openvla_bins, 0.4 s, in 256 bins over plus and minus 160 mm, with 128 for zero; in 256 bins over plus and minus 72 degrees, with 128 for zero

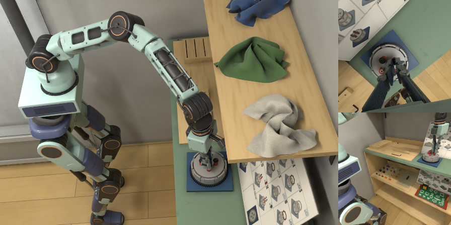R 131 169 1333, 18 66 73, -43 72 -55, 8. Base. Camera 2109, -9 -63 -77

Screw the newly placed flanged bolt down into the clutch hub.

128 128 128 133 144 145 0 128 128 128
